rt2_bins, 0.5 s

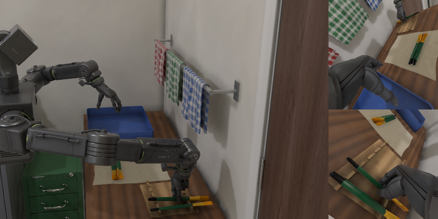R 592 -292 31, -2 -31 -95, 4 95 -31, 3, tips 13 29 105, 20 45 105, 5 45 106, -8 35 50, -18 34 44. L 430 270 182, 0 0 -100, -82 57 0, 81, tips 13 10 103, 18 -89 104, 3 -90 105, -11 -90 102, -24 -88 86. Base. Camera 205 -1436 781, 26 91 -33, 96 -27 2

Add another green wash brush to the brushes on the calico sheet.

0 122 135 144 134 126 116 255 128 128 128 128 128 128 128 127 127 128 128 128 128 128 128 128 128 128 128 128 128 0 128 128 128 128 128 128 128 128 128 128 128 128 128 128 128 128 128 128
